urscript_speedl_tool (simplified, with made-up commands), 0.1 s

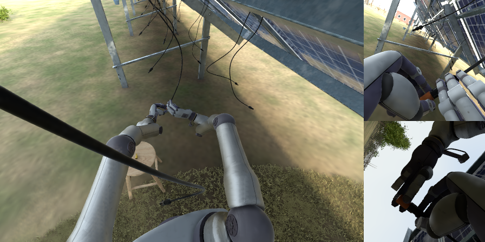R -74 610 718, -60 -21 77, -68 -37 -63, 10, tips 17 42 136, 24 68 138, 5 68 138, -13 63 134. L -105 646 715, 72 40 56, 54 17 -82, 10, tips 17 -34 136, 23 -61 137, 6 -60 137, -11 -27 75. Camera 1444, 0 73 68, 100 0 0

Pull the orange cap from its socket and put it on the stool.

right: speedl(in_tool([0.000, 0.000, 0.000, 0.00, 0.00, 0.00]), a=5)
right: rq_move(255)
right: set_thumb([0.000, 0.000, 0.000])
right: set_index([0.000, 0.000, 0.000])
right: set_middle([0.000, 0.000, 0.000])
right: set_ring([0.000, 0.000, 0.000])
left: speedl(in_tool([-0.022, -0.002, 0.001, 0.00, 0.00, 0.00]), a=5)
left: rq_move(255)
left: set_thumb([0.000, 0.000, 0.000])
left: set_index([0.000, 0.000, 0.000])
left: set_middle([0.000, 0.000, 0.000])
left: set_ring([0.000, 0.000, 0.000])
